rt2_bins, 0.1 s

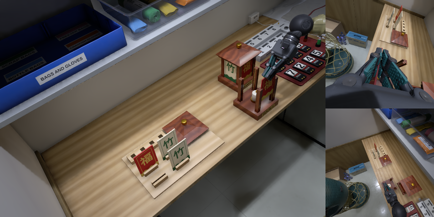R 626 -161 1126, 2 77 -64, 100 -2 1, 3. Camera 133 641 1901, 62 -34 -71, -61 -77 -17

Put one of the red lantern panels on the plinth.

0 128 128 118 128 128 128 255
